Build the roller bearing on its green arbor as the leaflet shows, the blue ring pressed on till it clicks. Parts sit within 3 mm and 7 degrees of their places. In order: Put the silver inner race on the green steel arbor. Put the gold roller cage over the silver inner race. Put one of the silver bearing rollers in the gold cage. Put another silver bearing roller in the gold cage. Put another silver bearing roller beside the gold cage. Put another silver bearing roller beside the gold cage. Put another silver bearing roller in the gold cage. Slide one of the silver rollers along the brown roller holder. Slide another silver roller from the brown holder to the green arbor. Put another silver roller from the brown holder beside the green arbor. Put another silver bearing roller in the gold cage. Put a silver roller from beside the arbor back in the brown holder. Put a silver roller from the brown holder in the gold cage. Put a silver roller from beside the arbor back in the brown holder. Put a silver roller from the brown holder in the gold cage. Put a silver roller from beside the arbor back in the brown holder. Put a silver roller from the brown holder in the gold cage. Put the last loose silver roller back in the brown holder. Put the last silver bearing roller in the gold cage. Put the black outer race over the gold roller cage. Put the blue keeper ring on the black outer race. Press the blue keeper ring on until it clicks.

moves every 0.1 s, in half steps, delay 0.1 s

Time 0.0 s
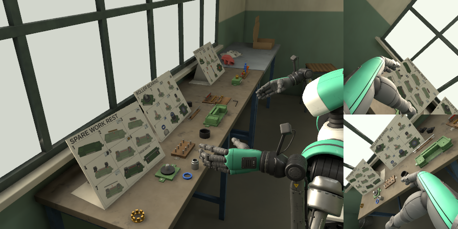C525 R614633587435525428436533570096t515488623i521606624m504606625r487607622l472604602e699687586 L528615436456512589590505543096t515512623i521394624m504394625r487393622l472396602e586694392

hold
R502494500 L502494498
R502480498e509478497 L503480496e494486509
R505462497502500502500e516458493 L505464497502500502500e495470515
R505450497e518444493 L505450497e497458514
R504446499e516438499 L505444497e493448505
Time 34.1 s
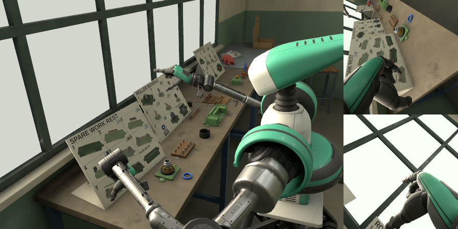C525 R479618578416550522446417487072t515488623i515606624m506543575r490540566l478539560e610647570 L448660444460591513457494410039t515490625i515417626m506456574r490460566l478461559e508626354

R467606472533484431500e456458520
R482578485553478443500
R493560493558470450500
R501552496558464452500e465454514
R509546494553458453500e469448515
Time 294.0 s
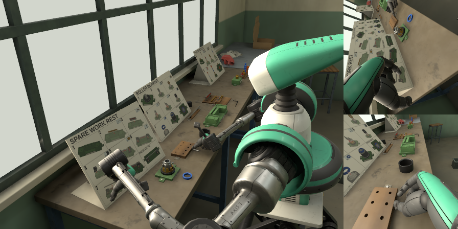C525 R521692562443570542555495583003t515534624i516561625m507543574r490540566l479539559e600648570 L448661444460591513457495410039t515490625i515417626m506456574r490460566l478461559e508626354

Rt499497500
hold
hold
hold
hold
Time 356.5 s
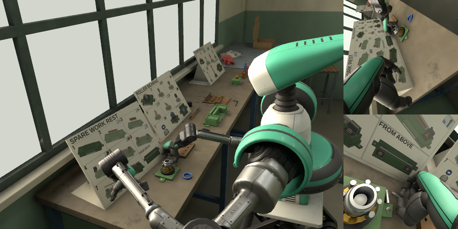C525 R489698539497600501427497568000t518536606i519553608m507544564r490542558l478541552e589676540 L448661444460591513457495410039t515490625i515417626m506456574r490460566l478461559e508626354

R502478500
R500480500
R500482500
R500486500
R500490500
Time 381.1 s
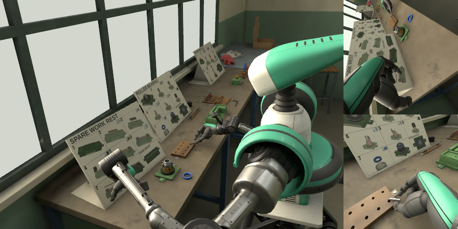C525 R524689572430571492484495599006t515532624i516562625m507543574r490541565l479539560e638678520 L448661444460591513457495410039t515490625i515417626m506456574r490460566l478461559e508626354

hold
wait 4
R500506500500498502500
R500512502500496502500
R502514502
R502512502
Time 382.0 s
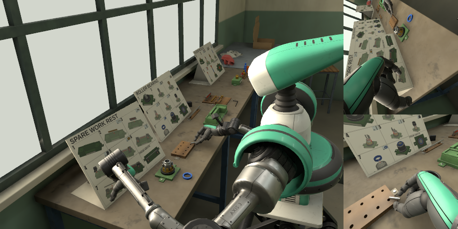C525 R524691573429570491483495598006t515532624i516562625m507543574r490541565l479539560e639678519 L448661444460591513457495410039t515490625i515417626m506456574r490460566l478461559e508626354

R500508500
hold
hold
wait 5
R502498500500498500500
hold
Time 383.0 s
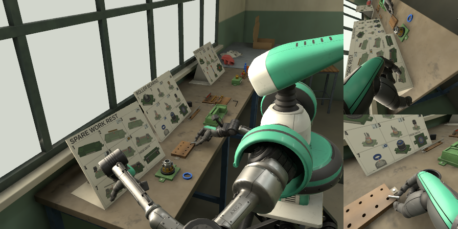C525 R525692573430570491482495598006t515532624i516562625m507543574r490541565l479539560e640677519 L448661444460591513457495410039t515490625i515417626m506456574r490460566l478461559e508626354

R500500500
R500502500
hold
hold
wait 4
Rt500506500i500495500
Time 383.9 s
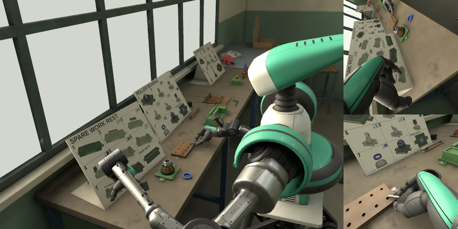C525 R525693573430570490482495598006t515532624i516562625m507543574r490541565l479539560e640677520 L448661444460591513457495410039t515490625i515417626m506456574r490460566l478461559e508626354

hold
Rt500506500i501495500
Rt500505500i501495500
Rt500502500i500497500
Rt500504498i500495498m500500499r500500499l500500499
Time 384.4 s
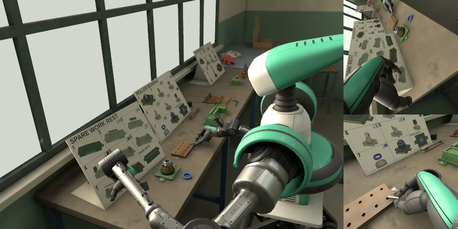C525 R525693573430570491482495598000t515538625i516557626m507543574r490541565l479539560e640677520 L448661444460591513457495410039t515490625i515417626m506456574r490460566l478461559e508626354

Rm500500497r500500498l500500497
Rt500507498i501494498r500500497
Rt501507499m500500497r500500497l501500497
Rm500500497l500501498
hold
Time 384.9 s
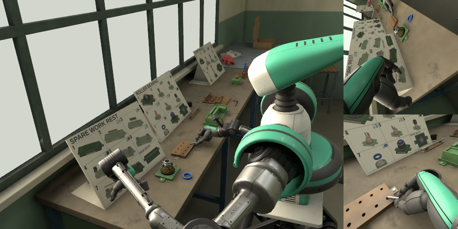C525 R525693573430570491482495598000t515538625i516556626m507544570r491541562l479539556e640677520 L448661444460591513457495410039t515490625i515417626m506456574r490460566l478461559e508626354

hold
hold
hold
Ri501493498r499501499
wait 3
R500498500
R500496500
R500494500
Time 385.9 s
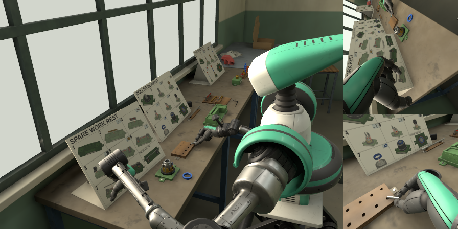C525 R525692573430570490482495598000t515538625i516556626m507544569r490541561l478540555e640677520 L448661444460591513457495410039t515490625i515417626m506456574r490460566l478461559e508626354

R500494500
hold
hold
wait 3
R500484498
R502466498e499496514
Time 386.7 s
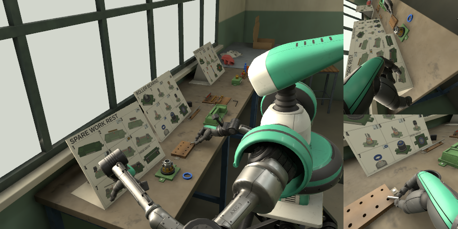C525 R525692573430570490482495598000t515538625i516556626m507544569r490541561l478540555e640677520 L448661444460591513457495410039t515490625i515417626m506456574r490460566l478461559e508626354

R502454500e498494522
R500448500e494496523
R500444500e489498525
R500442498e487498526
R499442496503496496500e488496532
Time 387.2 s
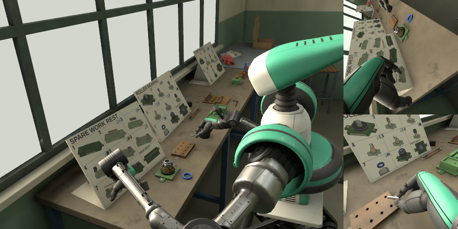C525 R525678573429570491482495598000t515538625i516556626m507544569r490541561l478540555e638676526 L448661444460591513457495410039t515490625i515417626m506456574r490460566l478461559e508626354

R496446491507490495500e487490540
R488458477515476486500e494478558
R479472462522458478500
R471484448532444471500
R466494439534434468500
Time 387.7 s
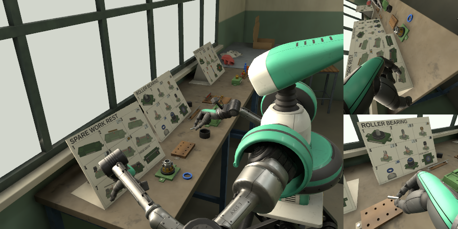C525 R522667566441580486460486590000t515538625i516556626m507544569r490541561l478540555e636669542 L448661444460591513457495410039t515490625i515417626m506456574r490460566l478461559e508626354

R465496435537430466500
R465498433539430464500
R465498433541432467500
R467500433540432471500
R468500429542430479500
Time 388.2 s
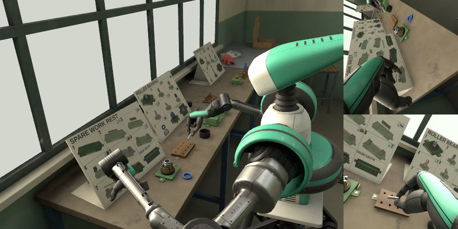C525 R514667551474596491415482549000t515538625i516556626m507544569r490541561l478540555e626656562 L448661444460591513457494410039t515490625i515417626m506456574r490460566l478461559e508626354

R469500427545428490500
R469500425546428502500
R471500424547428513500
R473500424545428520500
R476502429544430524500
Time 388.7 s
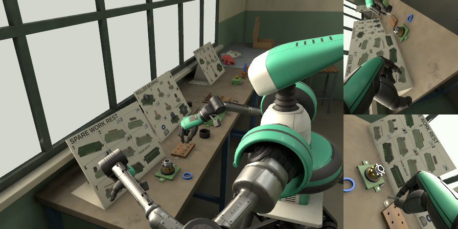C525 R506667531475594522405481473000t515538625i516556626m507544569r490541561l478540555e610653567 L448661444460591513457494410039t515490625i515417626m506456574r490460566l478461559e508626354

R476502431542430526500
R476504433542430528500
R477504437538434525500
R481506446535442523500
R482514464523460516500
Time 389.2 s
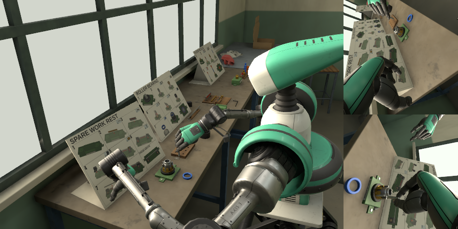C525 R499668515440574530443486419000t515538625i516556626m507544569r490541561l478540555e607652568 L448661444460591513457494410039t515490625i515417626m506456574r490460566l478461559e508626354

R483524483513476508500
R487532496
R488532500500496502500
R489530502
R491526503
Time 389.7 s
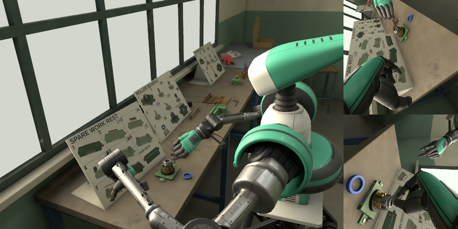C525 R494675512431568526457491410000t515538625i516556626m507544569r490541561l478540555e606653567 L448661444460591513457495410039t515490625i515417626m506456574r490460566l478461559e508626354

R495518503
hold
hold
hold
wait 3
R496498501502500500500
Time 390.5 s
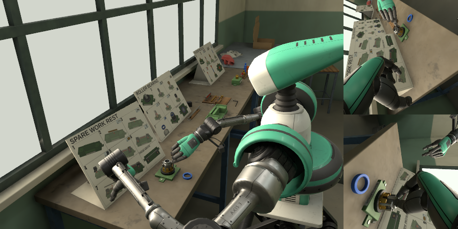C525 R493678512431568526457491410000t515538625i516556626m507544569r490541561l478540555e606654567 L448661444460591513457495410039t515490625i515417626m506456574r490460566l478461559e508626354

R493500503504500499500
R494502501504500499500
R496502501
hold
R500500500
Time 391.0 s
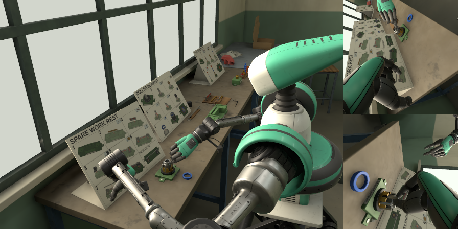C525 R492678513432568527457493410000t515538625i516556626m507544569r490541561l478540555e605654566 L448661444460591513457495410039t515490625i515417626m506456574r490460566l478461559e508626354

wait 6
R500502500
hold
R502504500
hold
R500502498
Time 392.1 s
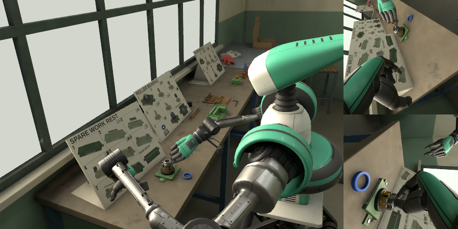C525 R492679513432568527457493410000t515538625i516556626m507544569r490541561l478540555e605654566 L448661444460591513457495410039t515490625i515417626m506456574r490460566l478461559e508626354

hold
R500500500
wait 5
R500502500
hold
hold
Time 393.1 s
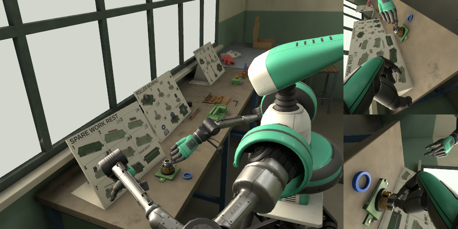C525 R492679513432568527457493410000t515538625i516556626m507544569r490541561l478540555e605655566 L448661444460591513457495410039t515490625i515417626m506456574r490460566l478461559e508626354

R500502500
hold
R502502500
hold
hold
